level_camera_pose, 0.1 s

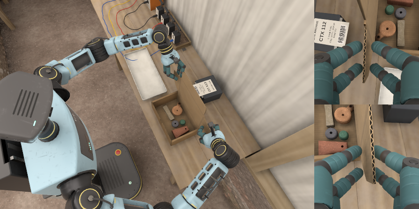R 208 936 294, -12 74 66, 94 -13 31, 10, tips 19 -14 131, 19 13 130, -19 13 130, -19 -13 130. L 83 904 564, 36 83 -43, -86 13 -49, 11, tips 19 14 130, 19 -13 130, -19 -13 130, -19 13 130. Base. Camera 1101, -1 91 41, 100 1 0
R552734323488574566594487531010t500500500i500500500m500500500r500500500 L521726391536583457414513451011t500500500i500500500m500500500r500500500 B500500500

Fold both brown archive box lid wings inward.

R552734324488574566594487531006t500504501i500496501m500496501r500504501 L521726391537583457414513451003t500496499i500507498m500507498r500493498
